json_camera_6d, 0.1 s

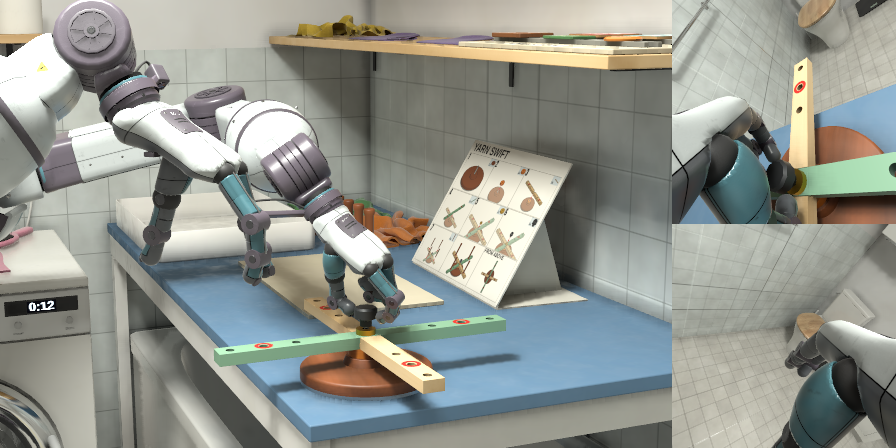R -141 35 1194, 1 98 19, 87 8 -49, 119, tips 21 -14 152, 30 130 154, 6 130 155. L 48 141 1675, 17 92 36, -74 -12 66, 26, tips 24 -26 133, 25 -90 135, 9 -54 92. Camera 547, -1 -98 -19
{"right": {"position": [-0.141, 0.035, 1.194], "rotation": [0.498, -0.173, 0.850, 0.867, 0.083, -0.491], "gripper": 0.119, "thumb": [0.021, -0.014, 0.152], "index": [0.030, 0.130, 0.154], "middle": [0.006, 0.130, 0.155]}, "left": {"position": [0.048, 0.141, 1.675], "rotation": [-0.649, 0.373, -0.663, -0.743, -0.120, 0.659], "gripper": 0.026, "thumb": [0.024, -0.026, 0.133], "index": [0.025, -0.090, 0.135], "middle": [0.009, -0.054, 0.092]}}

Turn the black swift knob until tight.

{"right": {"position": [-0.140, 0.035, 1.193], "rotation": [0.498, -0.173, 0.850, 0.867, 0.083, -0.491], "gripper": 0.119, "thumb": [0.021, -0.014, 0.152], "index": [0.030, 0.130, 0.154], "middle": [0.006, 0.130, 0.155]}, "left": {"position": [0.048, 0.140, 1.676], "rotation": [-0.287, 0.419, -0.861, -0.954, -0.043, 0.297], "gripper": 0.026, "thumb": [0.024, -0.026, 0.133], "index": [0.025, -0.090, 0.135], "middle": [0.009, -0.054, 0.092]}}
